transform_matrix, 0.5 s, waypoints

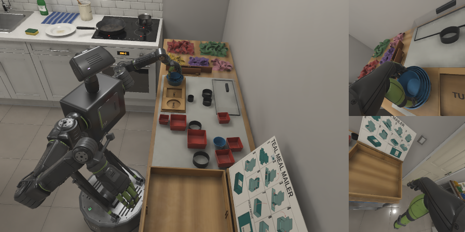R 433 -372 309, 0 0 -100, 100 0 0, 96, tips 15 -12 123, 21 106 124, 4 106 125, -13 107 122, -28 104 102. L 152 677 89, 2 0 -100, -48 -88 -1, 77, tips 15 -4 124, 21 -96 126, 4 -95 125, -12 -90 121, -28 -91 108. Base. Camera 770 -729 1140, -28 67 -69, 90 43 5
right matrix: 0.001 1.000 -0.001 0.433 1.000 -0.001 0.000 -0.372 0.000 -0.001 -1.000 0.309; gripper: 0.096; thumb: 0.015 -0.012 0.123; index: 0.021 0.106 0.124; middle: 0.004 0.106 0.125; ring: -0.013 0.107 0.122; little: -0.028 0.104 0.102
left matrix: 0.875 -0.483 0.019 0.152 -0.484 -0.875 0.005 0.677 0.014 -0.013 -1.000 0.089; gripper: 0.077; thumb: 0.015 -0.004 0.124; index: 0.021 -0.096 0.126; middle: 0.004 -0.095 0.125; ring: -0.012 -0.090 0.121; little: -0.028 -0.091 0.108
base: 0.000 0.000 0.000

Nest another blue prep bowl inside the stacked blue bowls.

right matrix: 0.001 1.000 -0.001 0.433 1.000 -0.001 0.001 -0.372 0.001 -0.001 -1.000 0.309
left matrix: 0.843 -0.537 0.020 0.168 -0.538 -0.843 0.003 0.662 0.015 -0.013 -1.000 0.105; gripper: 0.095; thumb: 0.015 0.008 0.124; index: 0.021 -0.102 0.126; middle: 0.004 -0.103 0.125; ring: -0.013 -0.102 0.121; little: -0.028 -0.101 0.104
